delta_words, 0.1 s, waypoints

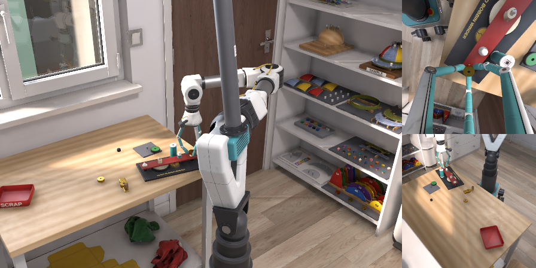R -31 1017 1671, 0 100 0, -47 0 88, 24, tips 0 -18 199, 16 8 199, -16 8 199. Base. Camera 1854, 0 49 87, 100 -1 0

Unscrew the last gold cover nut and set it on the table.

R right 0 ccw 48 close 15t500508498i489493496m513494496 B500499500
